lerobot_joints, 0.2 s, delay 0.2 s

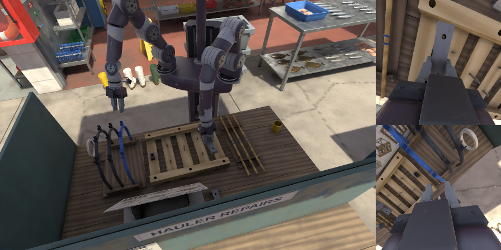R joints 28 29 -12 137 -134 -11 112, 404 -338 334, 33 -2 -94, -8 -100 -1, 32. L joints -22 9 95 72 -102 13 162, 318 137 96, 20 16 -97, 61 -79 0, 34. Torso joints 850. Base. Camera 1007 260 1033, -62 -22 -75, -28 96 -5
{"right_j1.pos": 28.3, "right_j2.pos": 28.6, "right_j3.pos": -11.6, "right_j4.pos": 137.3, "right_j5.pos": -133.9, "right_j6.pos": -11.2, "right_j7.pos": 112.0, "right_grip.pos": 34, "left_j1.pos": -22.4, "left_j2.pos": 9.0, "left_j3.pos": 94.6, "left_j4.pos": 71.6, "left_j5.pos": -102.0, "left_j6.pos": 13.5, "left_j7.pos": 161.7, "left_grip.pos": 36, "t1.pos": 850.0, "forward.pos": 0.0, "left.pos": 0.0, "turn_left.pos": 0.0}

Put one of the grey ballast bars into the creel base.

{"right_j1.pos": 28.3, "right_j2.pos": 28.6, "right_j3.pos": -11.6, "right_j4.pos": 137.3, "right_j5.pos": -133.6, "right_j6.pos": -11.3, "right_j7.pos": 111.7, "right_grip.pos": 34, "left_j1.pos": -34.8, "left_j2.pos": 15.1, "left_j3.pos": 92.8, "left_j4.pos": 67.1, "left_j5.pos": -97.2, "left_j6.pos": 13.7, "left_j7.pos": 161.7, "left_grip.pos": 25, "t1.pos": 850.3, "forward.pos": 0.0, "left.pos": 0.0, "turn_left.pos": 0.0}
